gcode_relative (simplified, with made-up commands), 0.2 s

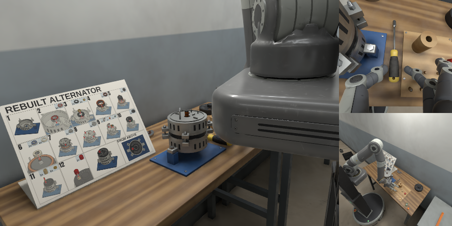R 294 -352 49, 48 -20 -85, -22 -97 11, 42, tips 0 -32 175, 30 107 170, 0 34 179, -30 108 170. Base. Camera 21 530 433, 47 -82 -31, -88 -48 -7

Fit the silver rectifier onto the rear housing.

G91 G1 X0.1 Y-0.5 Z31.7 A0.0 B0.0 C0.0 S40.3
M100 (thumb) 0.0 -0.8 1.0
M100 (index) 0.0 7.6 -6.0
M100 (ring) 0.0 7.5 -6.0
